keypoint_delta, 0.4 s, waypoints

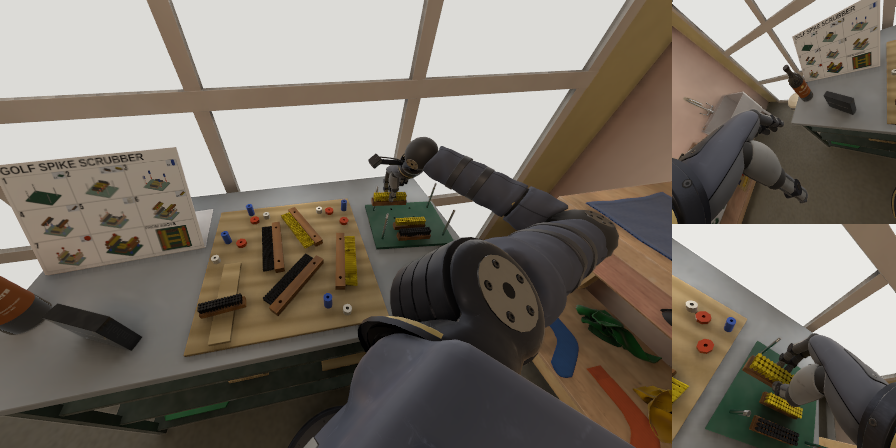R 175 446 589, 0 100 0, -5 0 100, 17, tips 15 31 124, 24 63 125, 6 63 126, -10 43 56, -22 42 51. L -463 142 -108, 0 100 0, 79 0 -61, 96, tips 15 12 123, 21 -106 124, 4 -106 125, -13 -107 122, -28 -104 102. Base. Head -52 44. Camera 604, 0 70 71, 100 0 0

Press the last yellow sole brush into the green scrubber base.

R574558538499501517500500487t502517495i498491498m500493497r500500500l500500500 L500500500 B500500500
